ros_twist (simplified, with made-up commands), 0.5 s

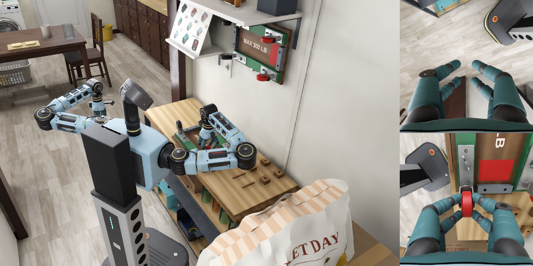R 351 -201 156, 1 0 -100, 89 -46 0, 12, tips 18 -13 129, 19 15 131, -19 15 130, -19 -13 130. L 229 448 165, 0 0 -100, -75 -66 0, 19, tips 18 17 131, 19 -18 131, -19 -18 131, -19 17 131. Base. Camera -749 -856 1129, 69 44 -57, 54 -84 1

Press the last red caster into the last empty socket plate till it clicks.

right_twist: {linear: {x: 0.002, y: 0.001, z: -0.001}, angular: {x: 0.00, y: 0.01, z: 0.00}}
right_gripper: {position: 0.000}
right_thumb: {thumb_x: 0.000, thumb_y: 0.000, thumb_z: 0.000}
right_index: {index_x: 0.000, index_y: 0.000, index_z: 0.000}
right_middle: {middle_x: 0.000, middle_y: 0.000, middle_z: 0.000}
right_ring: {ring_x: 0.000, ring_y: 0.000, ring_z: 0.000}
left_twist: {linear: {x: 0.002, y: 0.001, z: -0.001}, angular: {x: 0.00, y: 0.01, z: 0.00}}
left_gripper: {position: 0.018}
left_thumb: {thumb_x: 0.000, thumb_y: 0.000, thumb_z: 0.000}
left_index: {index_x: 0.000, index_y: 0.000, index_z: 0.000}
left_middle: {middle_x: 0.000, middle_y: 0.000, middle_z: 0.000}
left_ring: {ring_x: 0.000, ring_y: 0.000, ring_z: 0.000}
cmd_vel: {linear: {x: 0.003, y: 0.001}, angular: {z: 0.003}}
